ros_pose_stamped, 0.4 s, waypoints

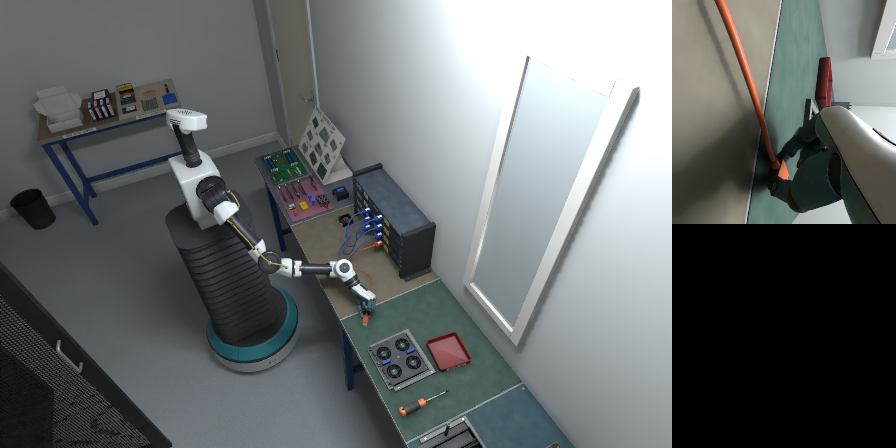R 370 -739 13, -41 -53 -75, 78 -62 1, 6, tips 15 32 124, 15 62 127, 7 44 71, -10 40 63, -21 39 57. Base. Camera -156 -1609 1564, 31 64 -70, 87 -49 -6
pose: {position: {x: 0.3705, y: -0.7393, z: 0.0134}, orientation: {x: 0.842, y: 0.405, z: -0.319, w: 0.159}}
gripper: {position: 0.0061}
thumb: {thumb_x: 0.0147, thumb_y: 0.0319, thumb_z: 0.1242}
index: {index_x: 0.0150, index_y: 0.0623, index_z: 0.1265}
middle: {middle_x: 0.0067, middle_y: 0.0438, middle_z: 0.0708}
ring: {ring_x: -0.0097, ring_y: 0.0401, ring_z: 0.0630}
little: {little_x: -0.0208, little_y: 0.0395, little_z: 0.0569}
base: {forward: 0.0000, left: 0.0000, turn_left: 0.000}

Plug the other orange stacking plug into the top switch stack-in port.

pose: {position: {x: 0.3685, y: -0.7391, z: 0.0143}, orientation: {x: 0.839, y: 0.407, z: -0.323, w: 0.158}}
gripper: {position: 0.0005}
thumb: {thumb_x: 0.0166, thumb_y: 0.0492, thumb_z: 0.1185}
index: {index_x: 0.0191, index_y: 0.0413, index_z: 0.1184}
middle: {middle_x: 0.0067, middle_y: 0.0439, middle_z: 0.0668}
ring: {ring_x: -0.0097, ring_y: 0.0401, ring_z: 0.0591}
little: {little_x: -0.0206, little_y: 0.0395, little_z: 0.0540}
